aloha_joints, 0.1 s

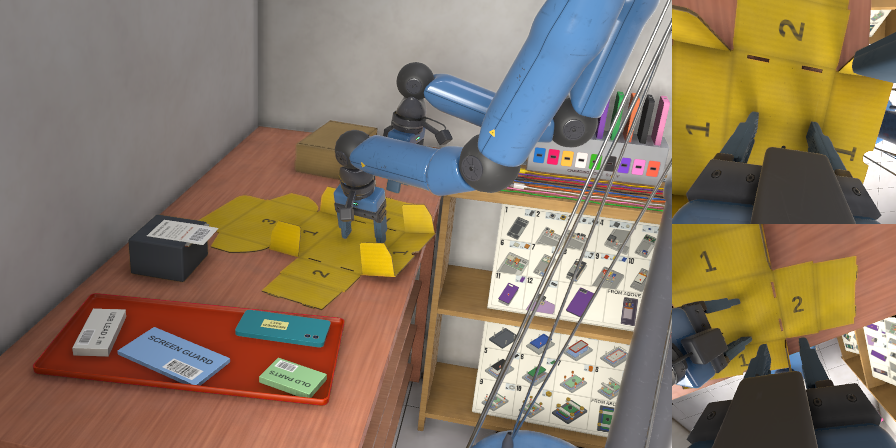R joints -18 5 101 -1 -102 17, 462 -100 115, 8 0 -100, 0 -100 0, 42. L joints -20 16 68 18 -78 -72, 494 -8 18, 0 -31 -95, -100 0 0, 70. Torso joints 774. Base. Camera -100 1321 725, 40 -81 -43, -89 -46 4
[-0.351, 0.272, 1.193, 0.306, -1.363, -1.263, 0.75, -0.306, 0.095, 1.764, -0.025, -1.787, 0.296, 0.45, 0.774, 0.000, 0.000, 0.000]

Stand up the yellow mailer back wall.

[-0.350, 0.280, 1.137, 0.306, -1.327, -1.281, 0.75, -0.261, 0.267, 1.550, -0.017, -1.780, 0.253, 0.45, 0.773, 0.000, 0.000, 0.000]
